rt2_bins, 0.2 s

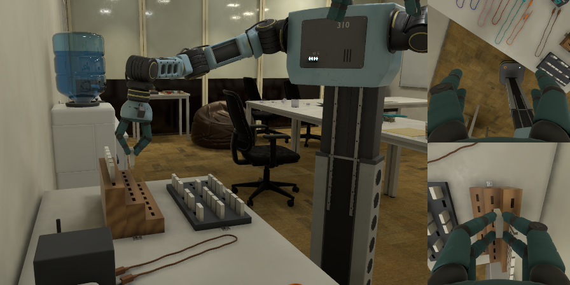R 577 -359 237, 14 -8 -99, 84 -51 16, 6, tips 19 -10 131, 19 12 131, -19 11 130, -19 -11 131. L 503 233 562, 0 0 -100, 0 -100 0, 112, tips 19 66 131, 19 -66 131, -19 -66 131, -19 66 131. Base. Camera 1219 461 468, -76 -62 -20, -64 77 1

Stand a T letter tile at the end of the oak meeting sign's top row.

0 147 123 120 128 128 128 255 128 128 128 128 128 128 128 128 128 128 128 128 128 128 128 128 128 128 0 128 128 128 128 128 128 128 128 128 128 128 128 128 128 128
